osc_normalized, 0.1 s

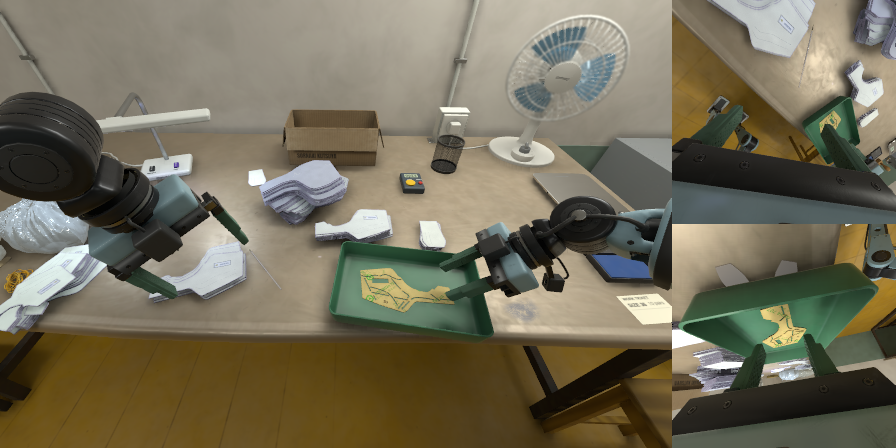R 530 -201 63, 5 69 -72, -100 7 0, 54. L 468 198 176, 19 -27 -95, 58 -75 32, 110. Camera 223 3 482, 73 2 -68, 3 -100 0

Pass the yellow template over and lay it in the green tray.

[-0.043, -0.035, 0.098, 0.000, 0.000, 0.000, 0.02, 0.000, 0.000, 0.000, 0.000, 0.000, 0.000, -1.00]
